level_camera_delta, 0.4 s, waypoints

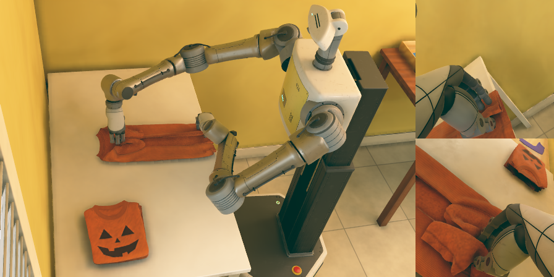R -179 1550 1440, -4 96 26, 18 26 -95, 24, tips 15 31 134, 25 71 135, 6 70 135, -12 69 132. L 177 1558 1513, -6 96 26, 21 27 -94, 23, tips 15 -31 134, 25 -70 135, 6 -70 136, -12 -70 132. Base. Camera 2365, 9 72 68, 99 -12 0

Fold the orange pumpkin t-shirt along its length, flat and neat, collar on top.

R501499500497500500498t500500500i500499500m500499500r500500500 L501500498497500499499t500500500i500500500m500500500r500500500 B500500500
